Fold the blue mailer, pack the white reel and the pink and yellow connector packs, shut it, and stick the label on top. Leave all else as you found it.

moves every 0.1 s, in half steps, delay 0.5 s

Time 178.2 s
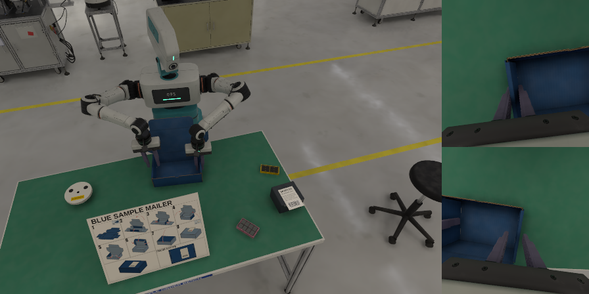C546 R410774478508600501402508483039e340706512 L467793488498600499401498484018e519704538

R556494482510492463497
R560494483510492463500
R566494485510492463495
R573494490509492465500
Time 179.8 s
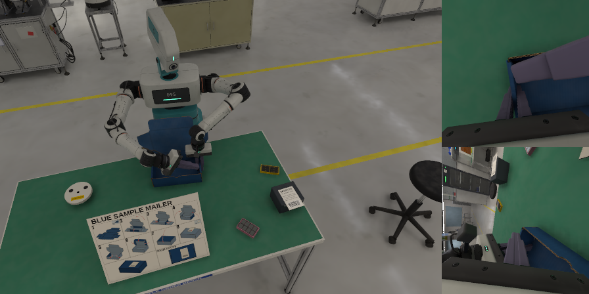C546 R468771473576557531447582478000e363735504 L467794488499600500401499484009e519704538

R499532497
R499540497
R499546497
R501550498
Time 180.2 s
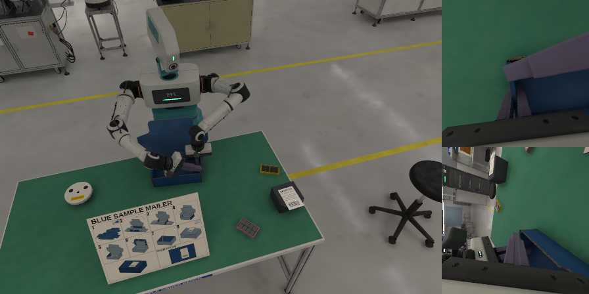C546 R470775473576557531447582478000e366737504 L467794488500600500401500484009e519704538

R499554497
hold
R499550497
R497530497
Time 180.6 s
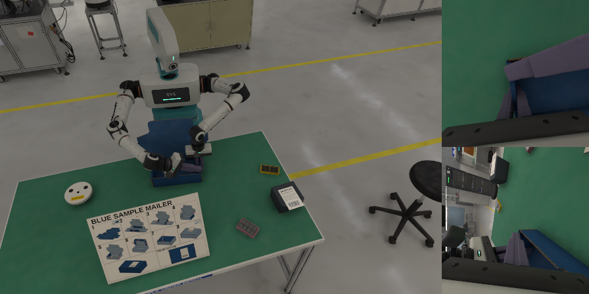C546 R470776473577555531450583478000e365739505 L467795488500600500401500484009e519705538

R497510497
R495488496
R495470496
R497472497
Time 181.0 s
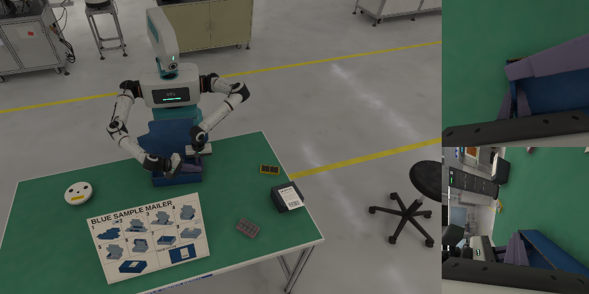C546 R470776473578554531451584478000e365740505 L467795488499600500401499484009e519705538

hold
hold
R500502500
hold
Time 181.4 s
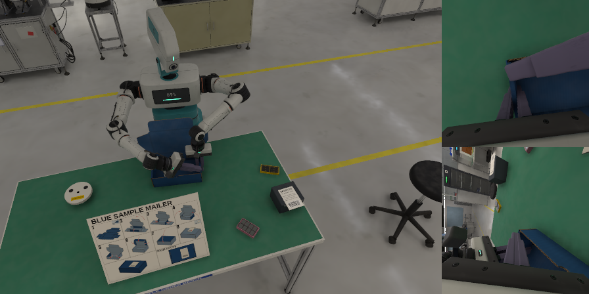C546 R469774473576557531448582478000e365738504 L467795488500600500401500484009e519705538

hold
hold
hold
hold
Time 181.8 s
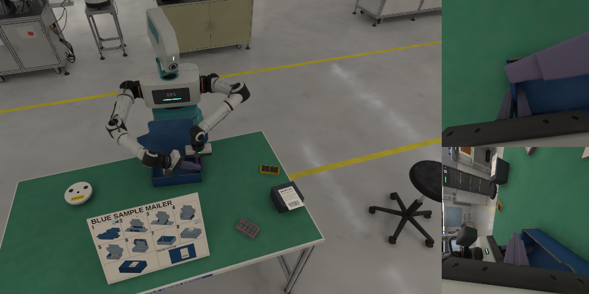C546 R469772473576557531447582478000e365735504 L467795488500600500401500484009e519705538

R500500500
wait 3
R473502491496500505510 L501504503500498500525
R444502484493502508517 L502490501500498500527
R416500479492502512500 L502466501
R400502477489502515527 L499442497500500500525
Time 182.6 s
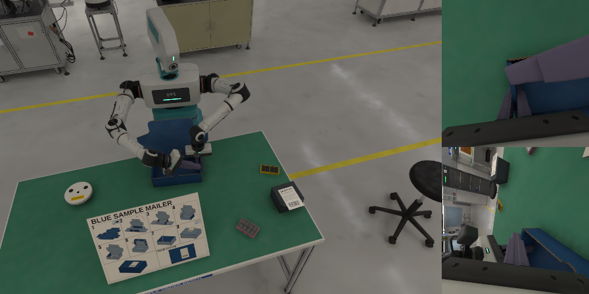C546 R469771473576558531447582478000e364735504 L467795488500600500401500484009e519705538

R393502472488502517500 L501422496
R391502473488500517510 L508410496500502500506
R391502473488500517500 L535422496500508500500
R393502474488502519511 L566446498503514499506
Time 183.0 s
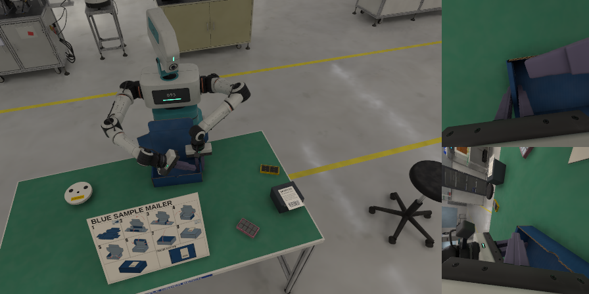C546 R461771471573562528443579476000e359734504 L468793488500600500401500484025e519704538

R393500472488502519500 L587466496502516501500e540496534
R393500472488502517510 L596478495500518500506
R393500474488502517500e456480519 L599482494500520500500
R392502472488502517511e457476524 L595484493501520498503
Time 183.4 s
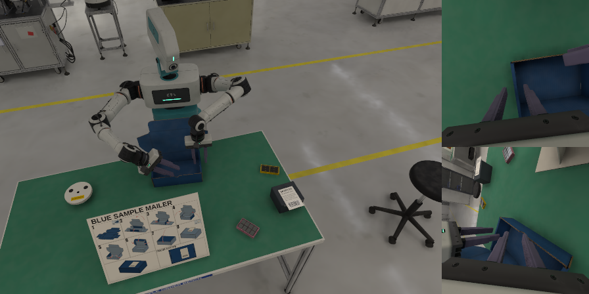C546 R437772465565573521434568469037e345729506 L469776487500600499401500485045e520698542

R392500472488500517500 L571488483501516498500
R391500473488500517511 L544492474501514498500
R392500472488502517500 L521496481
R392500472486502517510
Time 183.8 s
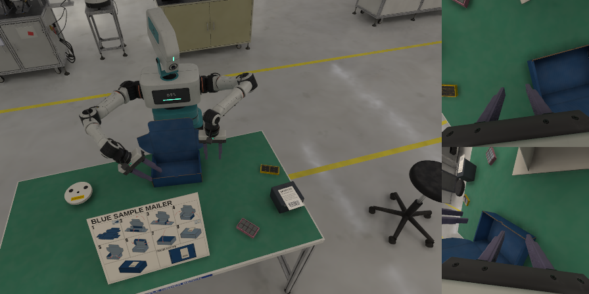C546 R413772459555582512425556465058e333725510 L488768487499600500400499498057e528697549

R391498473486502519500 L501500498
R392498472488502519511
R392498472488502517500
R392498472488504517510
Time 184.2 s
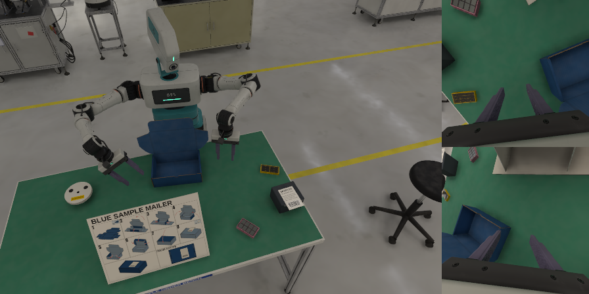C546 R389771453545589504418543461080e324721515 L502766483500600500401500510060e532700552

R392498472486504517500
R392498472486502517511
R392498472488502519500
R395498473488502519506e490488512
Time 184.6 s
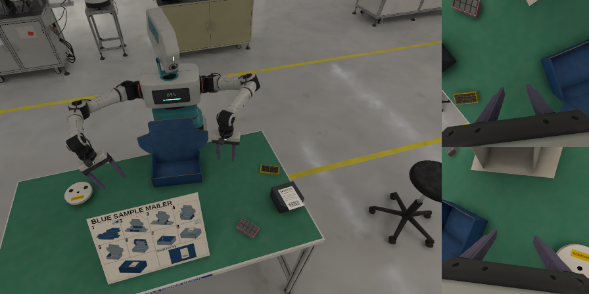C546 R365771446533594494413527459101e317719519 L502766482500600500401500510060e532700551

R411496478489502515500e491492510
R430496482493502510500e496496507
R461500490496502507500e497500503
R489500496
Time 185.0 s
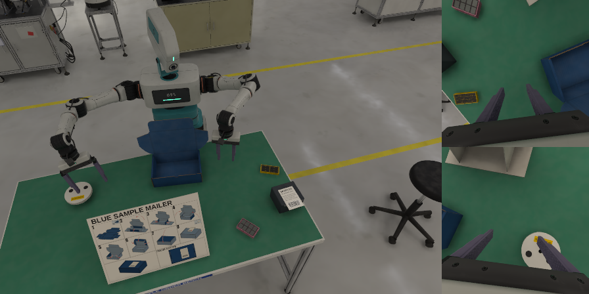C546 R341770440521596484410512458122e313719523 L502766482500600500401500510060e532700551

hold
hold
hold
hold
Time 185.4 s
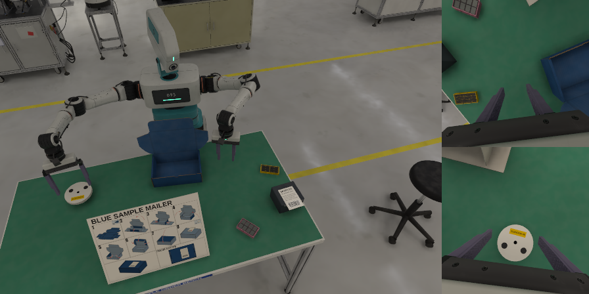C546 R323770436511597477409501459128e311717525 L502766482500600500401500510060e532700551

R500498500
hold
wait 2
R504520495
R506542489
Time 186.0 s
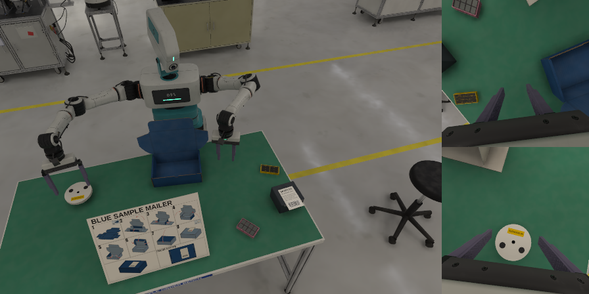C546 R323770435510597476409500460128e311718525 L502766482500600500401500510060e532700551

R506554487
R505554491
R503548497
R501540498
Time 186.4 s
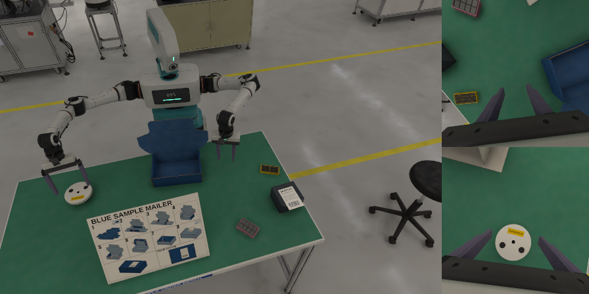C546 R323770435510597476409500460128e311718525 L502766482500600500401500510060e532700551

R498532499
R497524501
R500512500
hold
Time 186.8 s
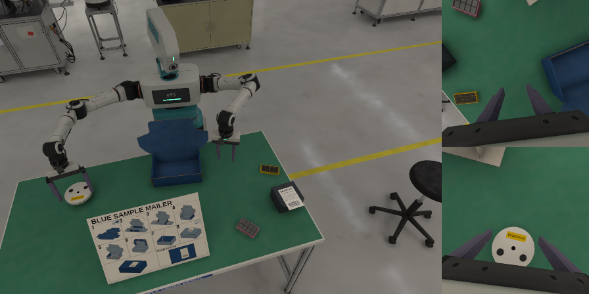C546 R324781433510597477409500460128e312722524 L502766482500600500401500510060e532700551

hold
R500500500500500500478
hold
hold
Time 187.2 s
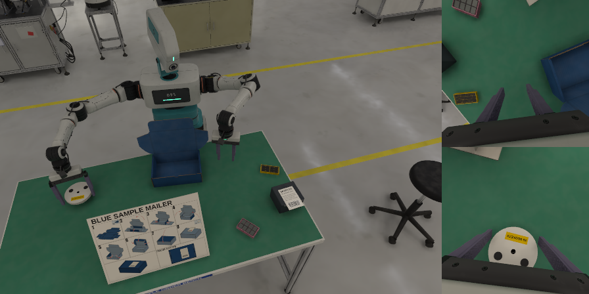C546 R324788433510597476409500460128e311725524 L502766482500600500401500510060e532700551

hold
hold
hold
R500498500
R500486500
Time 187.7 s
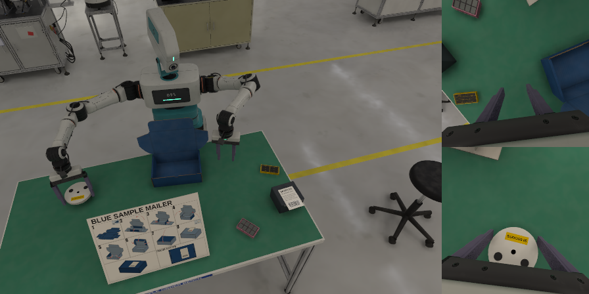C546 R324788433510597476409500460117e311725524 L502766482500600500401500510060e532700551

R500470500
R499448504
R495430509
R494430513
R494444513
R498470508
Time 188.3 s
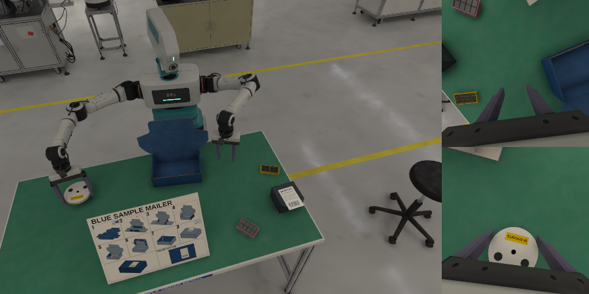C546 R324786433510597476409500460117e311724524 L502766482500600500401500510060e532700551

R499490502
hold
hold
R529498509502500501500 L512500502500492500500
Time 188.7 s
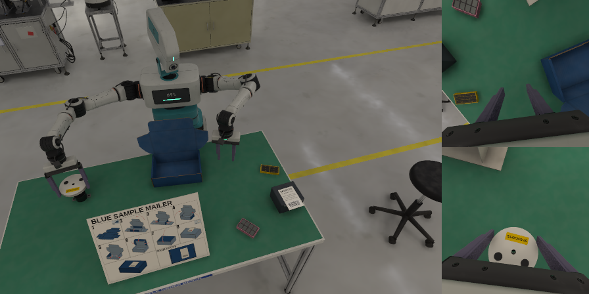C546 R323772435510597476409500460117e311720525 L502766482500600500401500510060e532700551

R557498518504504501500 L526502504500482500503
R581496528506506502500e501488503 L539504504500472500500
R597498533506506500500e508484496 L544506506500468500504
R604498535508506501500 L546504506500466500500
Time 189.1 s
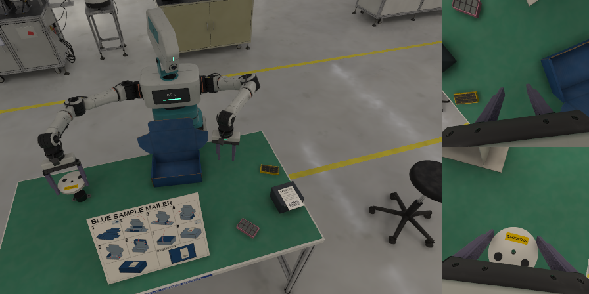C546 R323770436510597476409500460117e311718525 L502766482500600500401500510060e532700551

R604498535508506502500 L549504505500464500503
R605498534508506502500 L549506505500464500500
R605498534508506501500 L547506505500464500500
R606498536508508501500 L547504505500464500500
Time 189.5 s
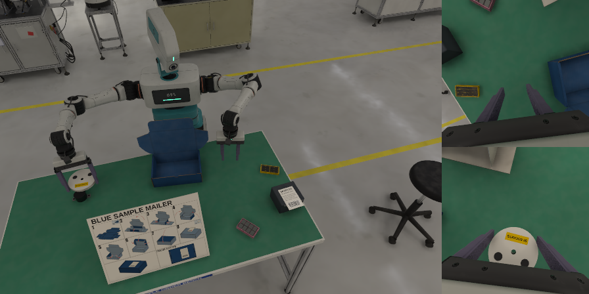C546 R337769440508597479407500463117e310717526 L508766483500600500400500494060e534700553

R606498536508508501500 L548504507501466498503
R605496534508506501500e555480473 L548504507501466498500
R603496533508506502500 L547504505500466500500
R603496533506506502500 L547504505498464499500
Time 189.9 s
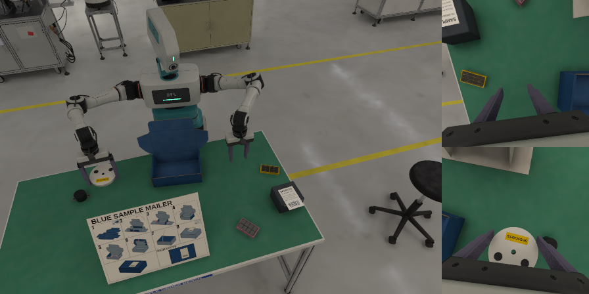C546 R360769448506598483405500467117e315714523 L519768484500600500405500468066e538701556

R605498534506506500500 L549506505500464500503
R604498535508508501500 L547504505500466500500
R604496535508508502500 L546506506500466500500
R605496534506506502500 L548506507501464498500
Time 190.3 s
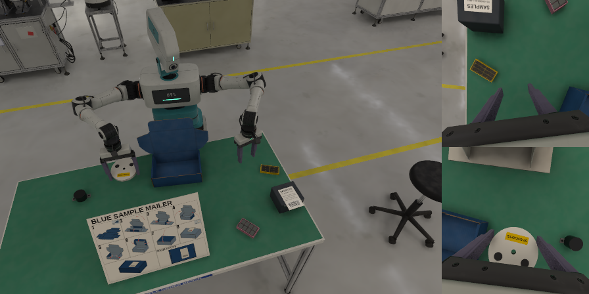C546 R383768455504599489404501473117e326711516 L529768485500600501417500444069e540703559

R605500534506506500500 L549504505501464498503
R595516531506506500500 L547504505500466500500
R582536526506504502500 L547504505500466500500e508518502
R553558517 L549506505501464498500e506518500
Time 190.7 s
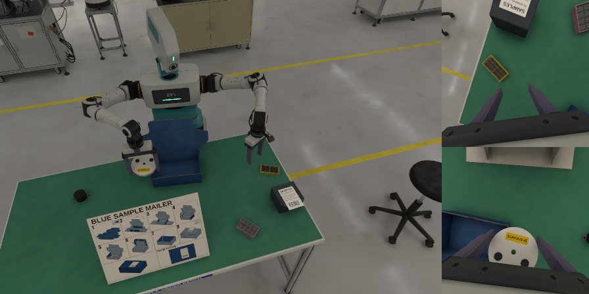C546 R406768463502600494402500479117e341708511 L540769486499600500436500424072e542704561

R525576508501502498500 L546504506501466498503
R506584502e497532491 L539502504498472499500
R499582502 L528502503498478499500
R501564504 L516502501500488500500
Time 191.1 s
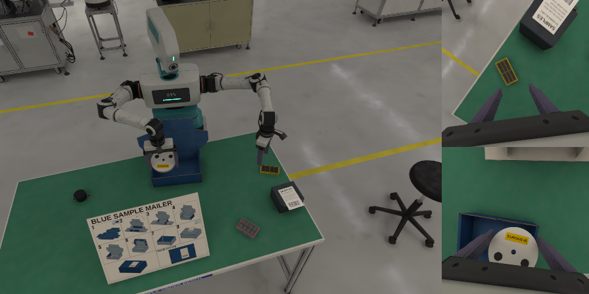C546 R427770470500600499401500483117e360708508 L550770488499600500459500409075e544706562

R499544504
R499526504 L500500500
R498516506500500500511
R499508504
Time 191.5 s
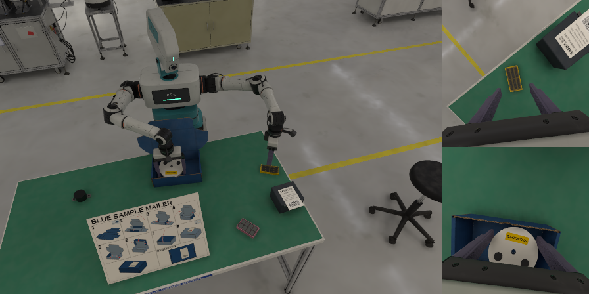C546 R433787472500600500401500485117e366714506 L560771489500600500481500402078e545709563

R499504502
hold
R500502500502500501500
hold
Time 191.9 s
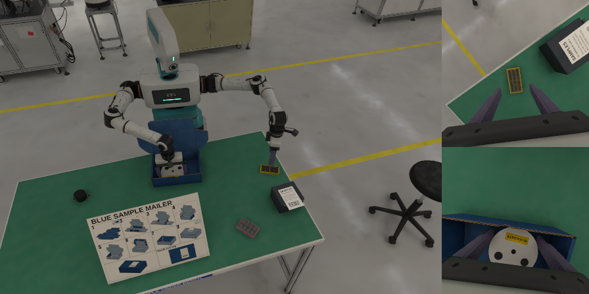C546 R433795473500600500401500484117e365719505 L561772489500600500484500401078e545709562

R500500500
R500486500
R498466499
R495436496
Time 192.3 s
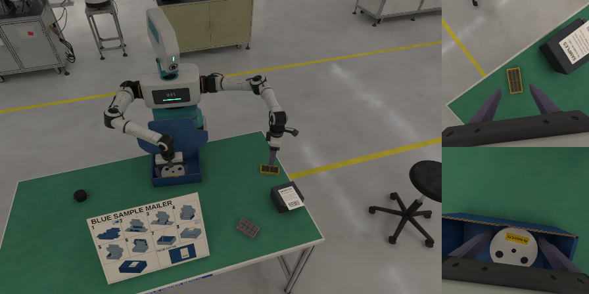C546 R433796473500600500401500484127e365719505 L561772489500600500484500401078e545709562

R493412496
R490398493
R488402492500498500494
R479438493497492497500
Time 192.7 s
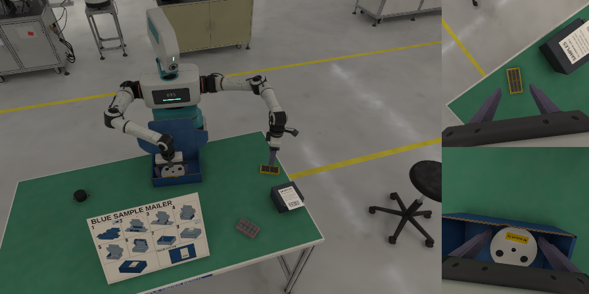C546 R433794473500600500401500484128e365719505 L561772489500600500484500401078e545709562

R470478495494484494485
R458496493490474491500
R448496492487468489491
R446496493487468488500
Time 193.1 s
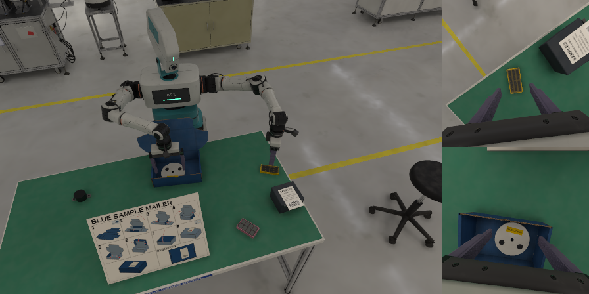C546 R431775472500600500401500484128e365711507 L561772489500600500484500401078e545709562

R446494493487468488490
R446496493487466488500
R447496496487466488490
R447494494487466488500
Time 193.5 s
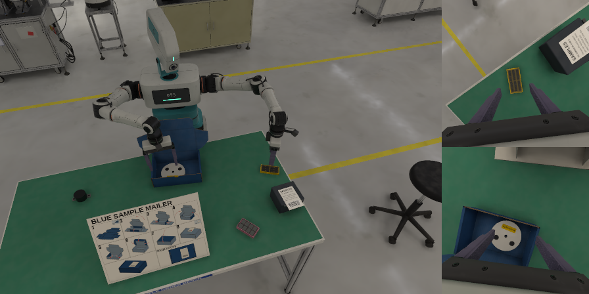C546 R423769470506600494405504469104e355708508 L561772489500600500484500401078e545709562

R446494493489468488491
R445494495489468488500
R447494496487466488490e435520540
R447494496487466488500
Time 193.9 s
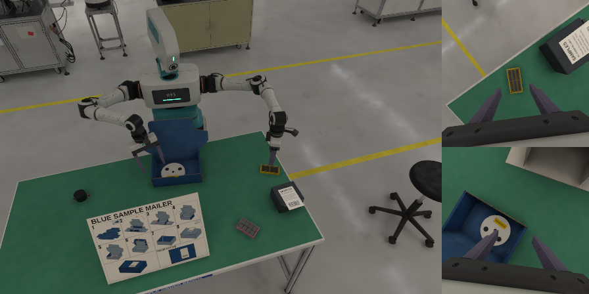C546 R411768469518597487417508446084e335710512 L561772489499600500484500401078e545709562

R447494496487466488490
R447494496487466488500
R446492497487468488491
R444492497487468488500
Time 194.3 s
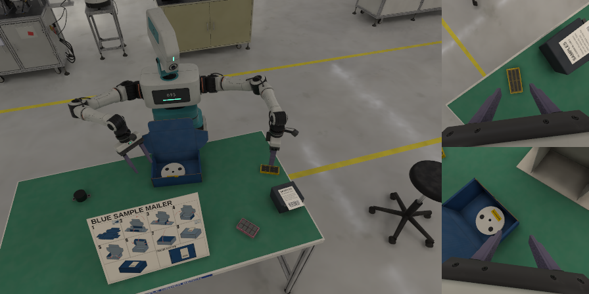C546 R399766468531594484434509426066e319716519 L561772489499600500484500401078e545709562

R446494497489466488494
R457494497490472491500
R467496498492478493500
R481498500495488496500
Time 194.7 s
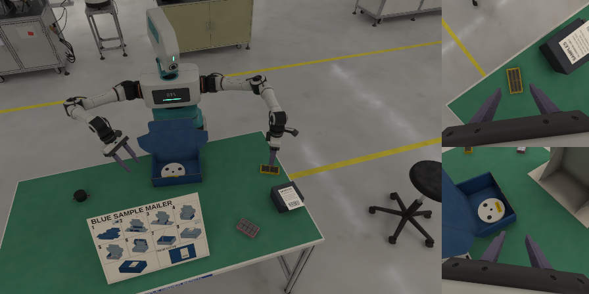C546 R387765467545588484456506410046e307721528 L561772489500600500484500401078e545709562

hold
R500500500500500500500
hold
hold
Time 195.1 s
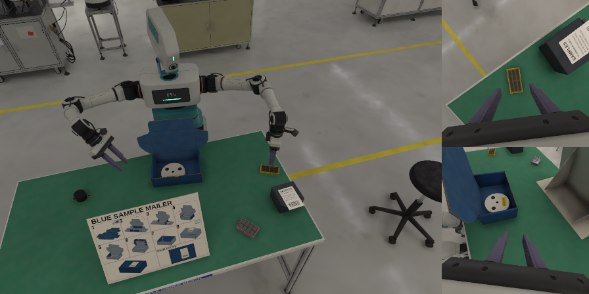C546 R377763466555583488477501403040e300726535 L561772489500600500484500401078e545709562

hold
hold
L500498500
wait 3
L500526500
L500552500
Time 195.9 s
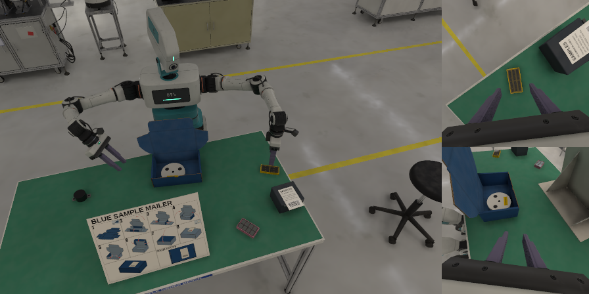C546 R375763466556582489481500402040e299726536 L561772489500600500484500401078e545709562

L502576501
L502582501
L500572500
L500556500
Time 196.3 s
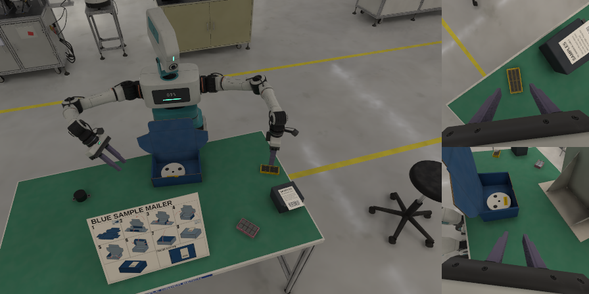C546 R375763466556582489481500402040e299726536 L561772489500600500484500401078e545709562

L500540500
L500528500
L500514500
hold
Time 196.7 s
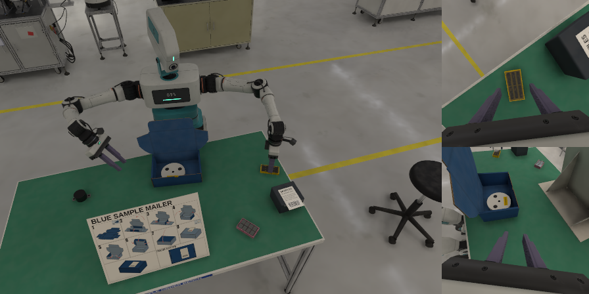C546 R375763466556582489481500402040e299726536 L561788489500600500484500401078e547714563

L500500500
L500500500500500500460
hold
hold
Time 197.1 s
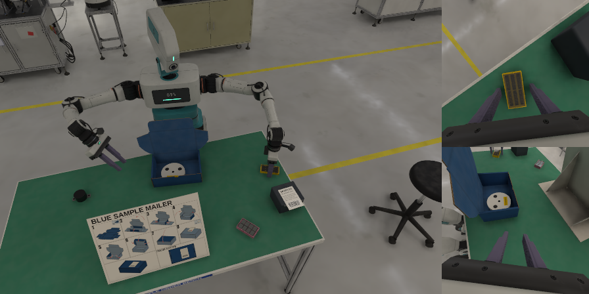C546 R375763466556582489481500402040e299726536 L561796489500600500484500401078e547718562

hold
hold
hold
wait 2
L500498500
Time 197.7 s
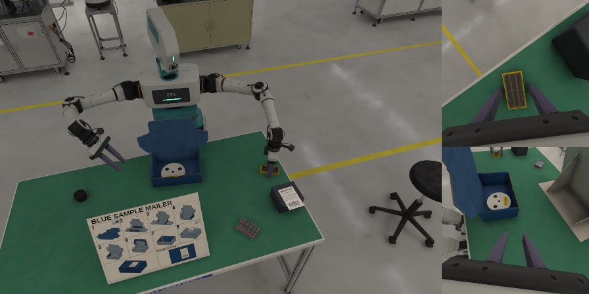C546 R375763466556582489481500402040e299726536 L561796489500600500484500401062e548718562

L500488500
L501474498
L500454500
L498436499
L500424500
L500424500
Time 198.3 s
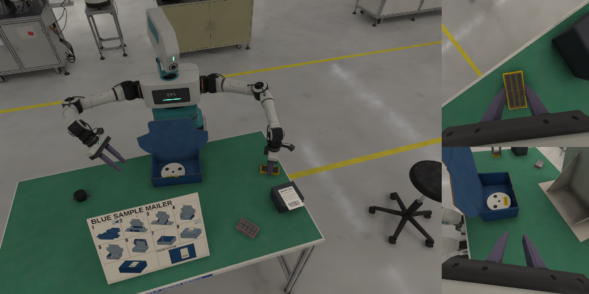C546 R375763466556582489481500402040e299726536 L561796489500600500484500401049e548718562

L500434500
L500450500
L500472500
L500492500
